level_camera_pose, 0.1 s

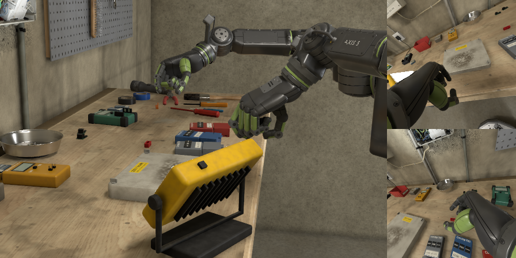R -59 252 1399, -16 63 -76, -98 1 21, 20, tips 15 22 125, 15 71 126, 7 44 74, -10 40 66, -21 39 60. L 127 284 1032, -2 98 17, 99 0 11, 12, tips 17 -28 106, 17 -66 108, 6 -43 74, -10 -41 64, -22 -40 59. Camera 397, 0 25 97, 100 -2 0
R485563600484563424402501521020t500500500i500500500m500500500r500500500l500500500 L532571508498598517599500511012t500500500i500500500m500500500r500500500l500500500

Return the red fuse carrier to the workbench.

L534568506498598517599500511012i501499500m499500501r500501501l501501501
